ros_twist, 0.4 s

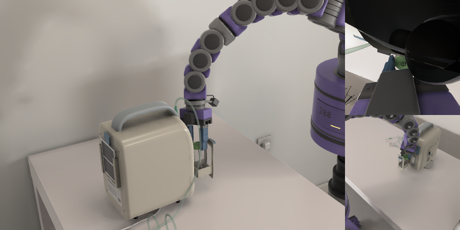R 629 -140 918, 13 23 -96, 38 -91 -17, 44. Base. Camera 1419 1035 1708, -46 -77 -43, -85 53 -3

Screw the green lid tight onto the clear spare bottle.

twist: {linear: {x: 0.000, y: -0.047, z: -0.009}, angular: {x: 0.58, y: 0.00, z: 0.00}}
gripper: {position: 0.034}
cmd_vel: {linear: {x: 0.000, y: 0.000}, angular: {z: 0.000}}
